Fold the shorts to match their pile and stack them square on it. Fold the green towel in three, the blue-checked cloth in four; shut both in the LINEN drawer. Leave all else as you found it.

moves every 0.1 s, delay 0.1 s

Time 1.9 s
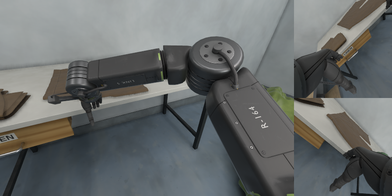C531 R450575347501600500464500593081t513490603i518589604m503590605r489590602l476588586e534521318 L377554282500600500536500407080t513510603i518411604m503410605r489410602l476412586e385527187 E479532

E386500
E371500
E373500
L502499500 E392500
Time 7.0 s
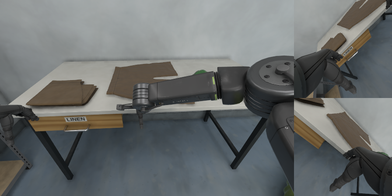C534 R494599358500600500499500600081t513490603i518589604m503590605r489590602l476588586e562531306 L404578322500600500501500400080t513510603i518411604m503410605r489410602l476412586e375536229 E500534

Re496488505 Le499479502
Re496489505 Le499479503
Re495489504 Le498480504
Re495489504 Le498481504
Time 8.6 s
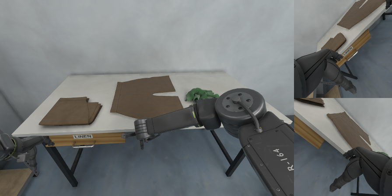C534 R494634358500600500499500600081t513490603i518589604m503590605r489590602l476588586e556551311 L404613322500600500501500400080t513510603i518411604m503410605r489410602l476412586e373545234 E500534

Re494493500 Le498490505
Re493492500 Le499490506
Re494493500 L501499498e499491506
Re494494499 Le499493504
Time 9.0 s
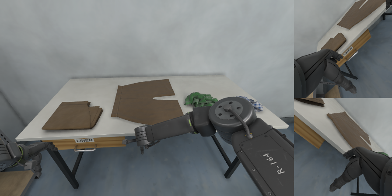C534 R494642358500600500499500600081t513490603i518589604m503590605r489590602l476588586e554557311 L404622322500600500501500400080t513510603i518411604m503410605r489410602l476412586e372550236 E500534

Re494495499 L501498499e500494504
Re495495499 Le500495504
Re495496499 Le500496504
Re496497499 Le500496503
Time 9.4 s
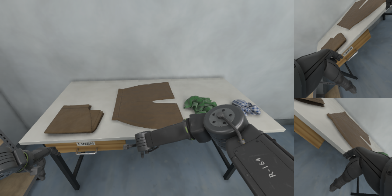C534 R494650358500600500499500600081t513490603i518589604m503590605r489590602l476588586e553562310 L404629322500600500501500400080t513510603i518411604m503410605r489410602l476412586e372555237 E500534

R501498499e496497499 Le500496502
Re496497499 Le500497502
hold
Re497498499 L501498499e500499501
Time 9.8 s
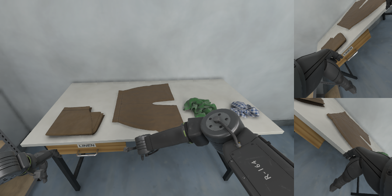C534 R494655357500600500499500600081t513490603i518589604m503590605r489590602l476588586e551566310 L404634322500600500501500400080t513510603i518411604m503410605r489410602l476412586e372558238 E500534

hold
R501498499
hold
hold
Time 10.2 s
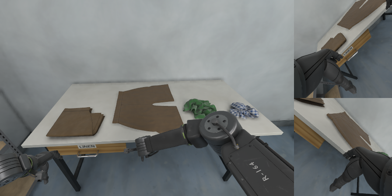C534 R494656357500600500499500600081t513490603i518589604m503590605r489590602l476588586e551567310 L404635322500600500501500400080t513510603i518411604m503410605r489410602l476412586e372559238 E500534

E500504
E500524
E500554
E500585
E500602
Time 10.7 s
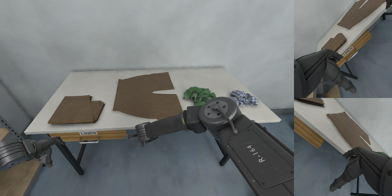C541 R494653359500600500499500600081t513490603i518589604m503590605r489590602l476588586e551564311 L403633323500600500501500400080t513510603i518411604m503410605r489410602l476412586e372556239 E500542

E500598
E500574
hold
hold
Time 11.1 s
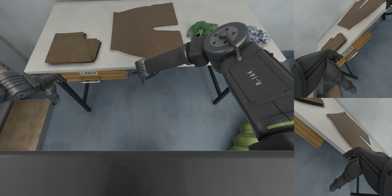C563 R494647365500600500498500600081t513490603i518589604m503590605r489590602l476588586e551557318 L403626329500600500502500400080t513510603i518411604m503410605r489410602l476412586e372550245 E500564

hold
hold
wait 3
R508494502m500499500r500499500e508500500 L506496502i500501500m500501500r500501500
R516488506500499500500t500502501i500498501m500498500r500498500l500499501e519500500 L512492507t500498501i500502501m500502500r500502500l500501501
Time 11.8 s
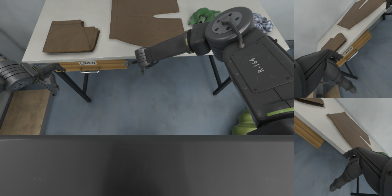C566 R494646366500600500498500600081t513490603i518589604m503590605r489590602l476588586e551557318 L403626330500600500502500400080t513510603i518411604m503410605r489410602l476412586e372549246 E500566

R527480510t500506502i500497501e536501498 L520487513t500493502i500503501
R535474514500498500500t500502501i500498501m500498500r500498500e545502496 L526484518t500498501m500502500r500502500e505526514
R541470517500497500500t500506501i500498500m500498500l500499501e546495495 L530481521t500496501i500503501r500502500l500502501
R542468518t500512502i500494501m500496500r500497500l500498501e540487495 L531480522t500499500i500502500m500503500r500502500l500501501
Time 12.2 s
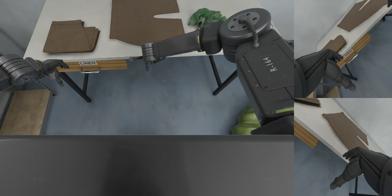C566 R500642368501600500497500600081t513493604i518587605m503588605r490588602l476587586e561557318 L407624333500600500502500400080t513507604i518413605m503412605r490412602l476413586e373556248 E500566

R542468518501497501500t500499500i500499500m500499500r500498500e535480495 L531481522t500496501i500501500m500501500r500502500l500502501
R541468517500497501500t500507501i500499500m500497500r500497500l500498501 L530481522t500488502i500505501m500503500r500503500l500502501
R541468516500497500500t500496499i500506498 L530480522t500500499i500501500
R542468517500498500500t500499500i500505499m500499500r500497500l500499500 L530480522t500494501i500505501m500503500r500503500l500501500
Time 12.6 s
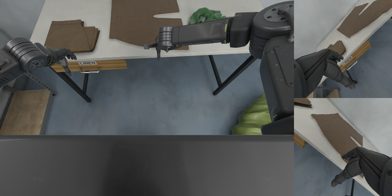C566 R515630376500600500493500600071t513499606i517580607m503585605r490585602l477583588e575551316 L419616342500600500502500400073t513501606i518417606m503415605r490415602l477417588e376566256 E500566

R542468517500498500500t500514501i500497500m500495500 L531480521t500505498i500499499m500502500
R542469517500497500500t500501499i500501499m500497500r500497500l500499500 L531481521t500497500i500501500m500502500r500503500l500501500e520513535
R542469517500497500500 L530481522t500485500i500507501m500505500e518502536
R542469517500497500500t500493498i500501499m500498500r500498500l499501500 L530481522t500500499i500502499m500504500r500503500l499499500e517494537
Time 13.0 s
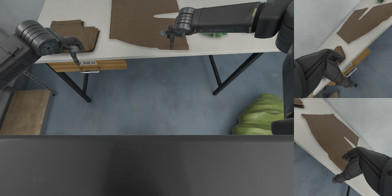C566 R529619382500600500490500600061t513506607i517579607m503580605r490582602l477579590e584544313 L429609350500600500502500400069t513500605i518419606m503418605r490418602l477421590e382574268 E500566

R541468517t500497499i500498499 L530481522t500498500i500502500m500502500e517489537
R541468517501498500500t500506500i500498500m500498500r500497500l499501500 L530480521t500507499i500496499m500502500r500502500l499499500e517486536
R541468517501497500500t500501500m500498500r500498500 L530480522t500502500i500499500m500501500e518483535
R541469516t500502500i500499500m500499500r500497500l500498501 L529481521t500495500i500503500m500502500r500502500l500502501e519481534
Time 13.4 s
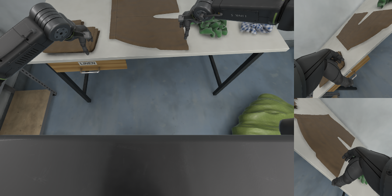C566 R542610388500600500488500599066t512500605i517579605m503579605r490580602l477579590e591539309 L438604358500600500502500400060t513495605i518423606m503421605r490421602l477420590e388571280 E500566

R537472515500498500500t500508500i500494500m500497500 L527482519501500500500t500501499i500500499e518481530
R532475513500498500500t500501500i500500499m500498500 L523485516t500499500i500499500r500502500e516483525
R525480510t500501500i501500500 L518488513t500490499i500505500m500505500e513486519
R518485506t500496500i501500500 L513491509t500502500i500502500m500501500e511490514
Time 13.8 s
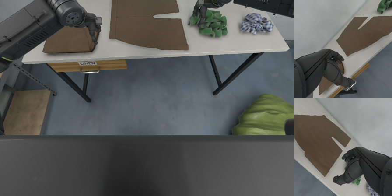C566 R556599395500600500484500599056t513507605i517576605m503576605r490576602l476578591e595537306 L448597366500600500502500400060t513495605i518422605m504423605r490423602l476422591e393564291 E500566

R511491503i500498500 L508494505e508495509
Le503496504
hold
R499499498500499500500
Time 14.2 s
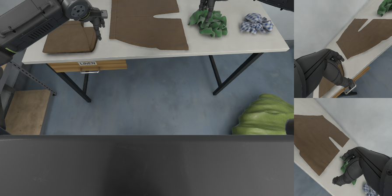C566 R561595397500600500484500599060t512503605i518575605m503576605r490576602l476577591e595537306 L452595369500600500502500400059t513496605i518424605m504425605r490424602l476422591e396562294 E500566

hold
hold
hold
hold
hold
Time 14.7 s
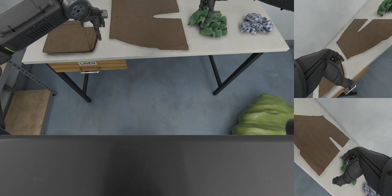C566 R561595397500600500483500598060t512503605i518575605m503576605r490576602l476577591e596537306 L452595369500600500502500400060t512497605i518424605m504425605r490424602l476422591e396561294 E500566

R500499498 L499499498
hold
R500499497
hold
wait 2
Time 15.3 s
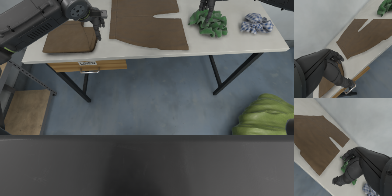C566 R561595397500600500483500598060t512503605i518575605m503576605r490576602l476577591e596537306 L452595369500600500502500400060t512497605i518424605m504425605r490424602l476422591e396561294 E500566

E500497
E500482
E500457
E500436
E500434
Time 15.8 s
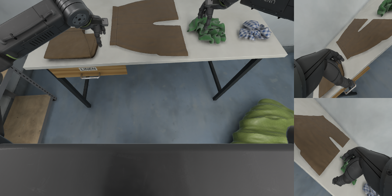C562 R561596395500600500483500598060t512503605i518575605m503576605r490576602l476577591e596537304 L452596367500600500502500400060t512497605i518424605m504425605r490424602l476422591e396562293 E500562

E500453
hold
hold
hold
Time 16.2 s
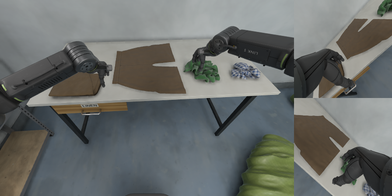C549 R562599391500600500483500599060t512503605i518575605m503576605r490576602l476577591e596541300 L452599364500600500502500400060t512497605i518424605m504425605r490424602l476422591e396566289 E500549

hold
hold
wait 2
B504500500
B511500501
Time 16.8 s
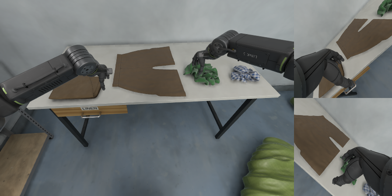C548 R562600391500600500483500599060t512503605i518575605m503576605r490576602l476577591e596541300 L452600364500600500502500400060t512497605i518424605m504425605r490424602l476422591e396566289 E500549

L500499500 B519501501
L500501502 B526501501
B533501502
B539501502
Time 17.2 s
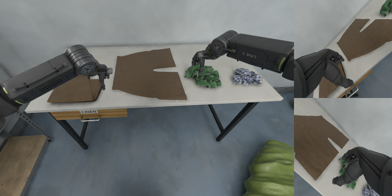C548 R562600392500600500483500599060t512503605i518575605m503576605r490576602l476577591e596542299 L452600364500600500502500400060t512497605i518424605m504425605r490424602l476422591e396566289 E500549

B544501502
B548501502
R500499499 B551501503
B553502503
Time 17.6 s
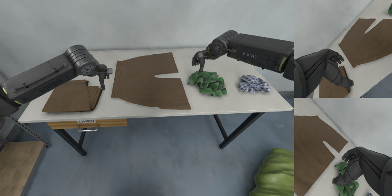C548 R562600391500600500483500599060t512503605i518575605m503576605r490576602l476577591e596541298 L452600364500600500502500400060t512497605i518424605m504425605r490424602l476422591e396566287 E500549

B554502503
B553502503
B551501503
B548501503
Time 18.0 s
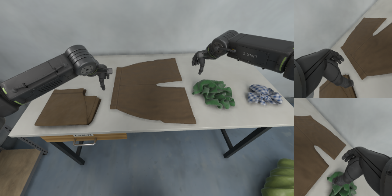C548 R562600391500600500483500599060t512503605i518575605m503576605r490576602l476577591e596541297 L452600363500600500502500400060t512497605i518424605m504425605r490424602l476422591e396566286 E500549

B544501502
B539501502
B533501502
B526501502
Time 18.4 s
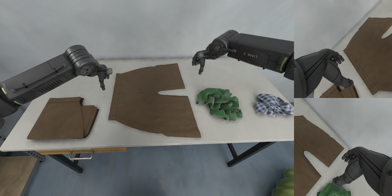C548 R562600391500600500483500599060t512503605i518575605m503576605r490576602l476577591e596541297 L452600363500600500502500400060t512497605i518424605m504425605r490424602l476422591e396566287 E500549

B519501501
B511500500
hold
hold
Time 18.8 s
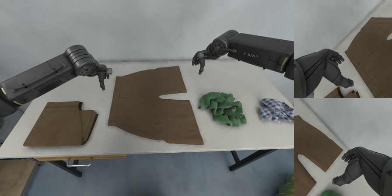C549 R562600391500600500483500599060t512503605i518575605m503576605r490576602l476577591e597541299 L452600363500600500502500400060t512497605i518424605m504425605r490424602l476422591e396566288 E500549

hold
hold
hold
hold
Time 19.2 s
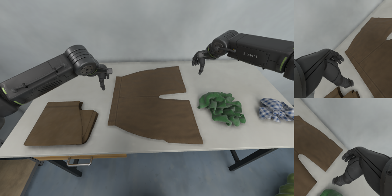C548 R562599391500600500483500599060t512503605i518575605m503576605r490576602l476577591e596541301 L452599364500600501502501400060t512497605i518424605m504425605r490424602l476422591e396566290 E500549

hold
hold
hold
B502500500
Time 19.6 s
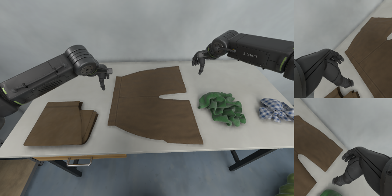C548 R562600391500600500483500599060t512503605i518575605m503576605r490576602l476577591e596541300 L452600364500600500502500400060t512497605i518424605m504425605r490424602l476422591e396566289 E500549

B508500501
B516500501
B524499501
B531499502
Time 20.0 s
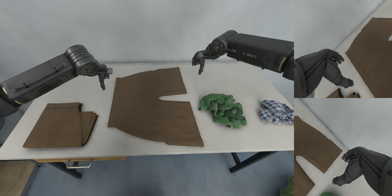C548 R562599392500600500483500599060t512503605i518575605m503576605r490576602l476577591e596541301 L452599364500600501502501400060t512497605i518424605m504425605r490424602l476422591e396566290 E500549

B537499503
B542499503
B547499502
B550499503
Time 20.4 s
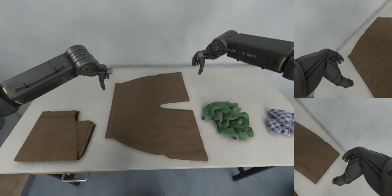C548 R562600392500600500483500599060t512503605i518575605m503576605r490576602l476577591e596541298 L452600364500600500502500400060t512497605i518424605m504425605r490424602l476422591e396566287 E500549

B552499503
B553499504
B554499503
B553499503
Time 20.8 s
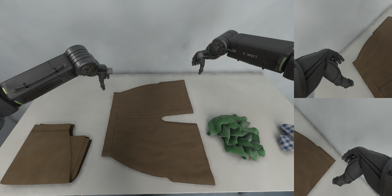C548 R562600391500600500483500599060t512503605i518575605m503576605r490576602l476577591e596541297 L452600364500600500502500400060t512497605i518424605m504425605r490424602l476422591e396566287 E500549

B551499503
B547499503
B542499503
B537499502
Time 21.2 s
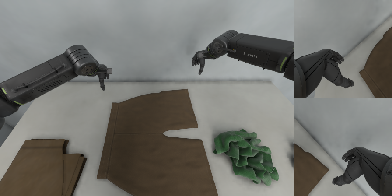C549 R562600391500600500483500599060t512503605i518575605m503576605r490576602l476577591e596541297 L452600363500600500502500400060t512497605i518424605m504425605r490424602l476422591e396566286 E500549

B531499502
B525499501
B517499501
B510500501
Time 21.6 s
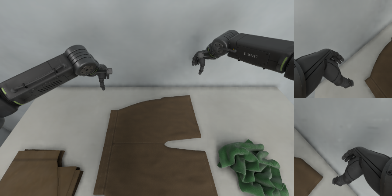C549 R562600391500600500483500599060t512503605i518575605m503576605r490576602l476577591e596541299 L452600363500600500502500400060t512497605i518424605m504425605r490424602l476422591e396566288 E500549

hold
hold
hold
hold
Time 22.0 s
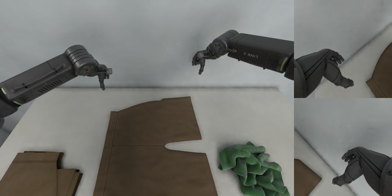C548 R562599391500600500483500599060t512503605i518575605m503576605r490576602l476577591e597541300 L452599363500600500502500400060t512497605i518424605m504425605r490424602l476422591e396566289 E500549

hold
hold
hold
hold
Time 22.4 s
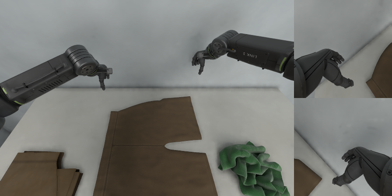C548 R562600391500600500483500599060t512503605i518575605m503576605r490576602l476577591e596541300 L452600364500600500502500400060t512497605i518424605m504425605r490424602l476422591e396566289 E500549

R500499498 L500499498
R500502498e498505502 L500502499e502504501
R500509499e498511502 L500509499e502510501
R500516499e498517502 L500517499e501516501
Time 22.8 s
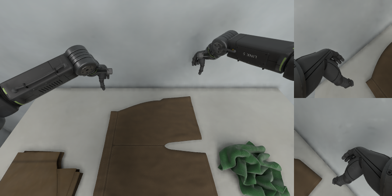C548 R562600391500600500483500599060t512503605i518575605m503576605r490576602l476577591e596541300 L452600364500600500502500400060t512497605i518424605m504425605r490424602l476422591e396566289 E500549

R500523499e497523502 L500524499e501522501
R499528499e497528502 L500528499e501527501
R499529498e498530502 L500529499e501529501
R500528498e498530502 L500528499e501529501
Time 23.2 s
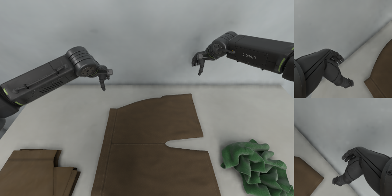C548 R562601391500600500483500599060t512503605i518575605m503576605r490576602l476577591e596540300 L452601364500600500501500400060t512497605i518424605m504425605r490424602l476422591e396565289 E500549

R500527498e498530501 L500528499e501529501
R500528499e498530502 L500528499e501529501
R500527499e498529502 L500527498e501528501
R500526499e498528502 L500526499e501527501
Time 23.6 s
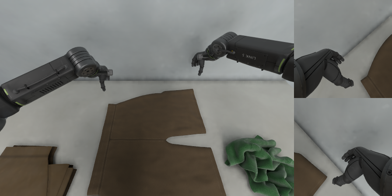C548 R562601391500600500483500599060t512503605i518575605m503576605r490576602l476577591e596541300 L452601364500600500501500400060t512497605i518424605m504425605r490424602l476422591e396565289 E500549

R500525498e498527502 L500525499e501527501
R500525498e498528501 L500526499e501527501
R500526499e498529501 L500526499e501528501
R500523499e498528501 L500524499e501527501
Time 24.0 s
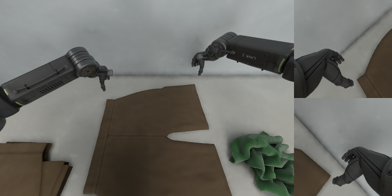C548 R562601391500600500483500599060t512503605i518575605m503576605r490576602l476577591e596541300 L452601364500600500501500400060t512497605i518424605m504425605r490424602l476422591e396565289 E500549

R499518499e498524501 L500518499e501523502
R499510498 L500510499e501515501
R500504498
hold
